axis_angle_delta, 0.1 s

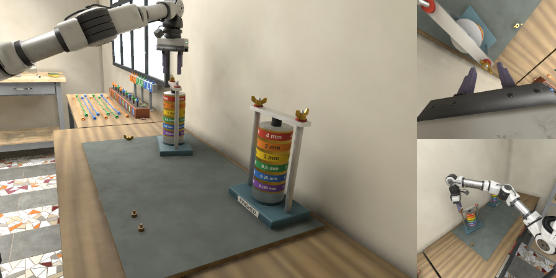R 804 252 1160, 0 0 -100, -88 47 0, 46. Base. Camera 698 -916 1264, 21 93 -30, 98 -20 5

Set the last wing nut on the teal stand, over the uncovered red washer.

position: -1.1 -0.5 0.9; rotation: 0.00 0.00 -1.00 2.5; gripper: 4.3
base: 0.0 0.0 0.0
